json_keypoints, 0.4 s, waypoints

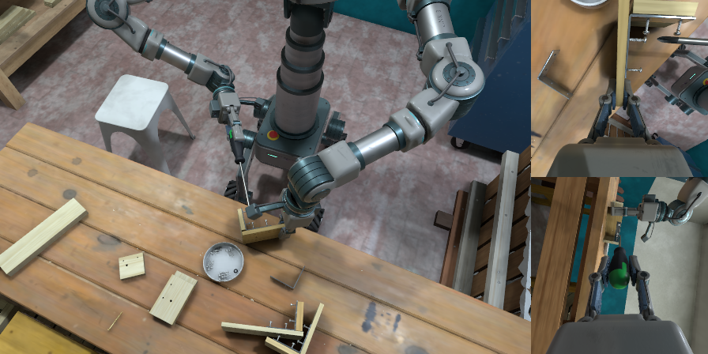R 448 -50 805, 83 56 -1, -12 19 97, 30. L 625 133 777, 9 -14 -99, -85 -53 0, 8. Base. Camera 962 191 1574, -49 -16 -86, -33 94 2
{"right": {"points": [348.5, -117.5, 806.0, 450.7, -54.9, 780.3, 444.7, -45.1, 829.2]}, "left": {"points": [614.0, 150.4, 895.3, 612.7, 125.8, 777.0, 636.3, 140.4, 777.0]}, "base": [0.0, 0.0, 0.000]}

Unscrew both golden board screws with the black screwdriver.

{"right": {"points": [343.9, -105.2, 820.5, 448.9, -46.7, 812.9, 453.0, -55.1, 830.6]}, "left": {"points": [614.0, 150.7, 895.6, 616.2, 128.0, 777.4, 633.2, 138.5, 777.4]}, "base": [0.0, -0.1, 0.000]}
